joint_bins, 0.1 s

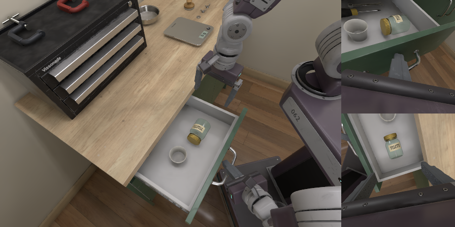R joints 20 17 134 1 24 118, 329 -284 1001, 8 -2 -100, 64 -76 7, 110. L joints -14 76 121 121 61 -17, 324 -80 834, 10 -80 -59, -99 -13 0, 0. Torso joints 736. Camera 523 79 1517, -6 -53 -85, -97 21 -6

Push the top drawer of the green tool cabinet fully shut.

128 128 128 128 128 128 255 121 130 119 135 129 136 0 128
